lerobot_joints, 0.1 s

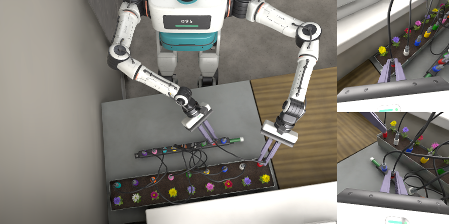R joints 102 8 -110 79 79 -34 38, 611 129 866, 49 51 -71, 72 -69 0, 14. L joints 109 52 -116 73 112 -39 -11, 704 330 907, 64 -29 -71, -41 -91 0, 14. Torso joints 241. Base. Camera 919 28 2081, -33 -8 -94, -5 100 -6
{"right_j1.pos": 102.4, "right_j2.pos": 7.7, "right_j3.pos": -110.4, "right_j4.pos": 79.3, "right_j5.pos": 79.5, "right_j6.pos": -34.2, "right_j7.pos": 37.9, "right_grip.pos": 11, "left_j1.pos": 108.7, "left_j2.pos": 52.2, "left_j3.pos": -115.9, "left_j4.pos": 73.0, "left_j5.pos": 111.6, "left_j6.pos": -38.7, "left_j7.pos": -10.5, "left_grip.pos": 11, "t1.pos": 241.1, "forward.pos": 0.0, "left.pos": 0.0, "turn_left.pos": 0.0}

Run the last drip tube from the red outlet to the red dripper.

{"right_j1.pos": 102.3, "right_j2.pos": 7.6, "right_j3.pos": -110.3, "right_j4.pos": 79.1, "right_j5.pos": 79.6, "right_j6.pos": -34.2, "right_j7.pos": 37.7, "right_grip.pos": 21, "left_j1.pos": 108.3, "left_j2.pos": 51.9, "left_j3.pos": -115.7, "left_j4.pos": 72.6, "left_j5.pos": 111.7, "left_j6.pos": -38.7, "left_j7.pos": -10.8, "left_grip.pos": 21, "t1.pos": 241.6, "forward.pos": 0.2, "left.pos": 0.0, "turn_left.pos": 0.0}
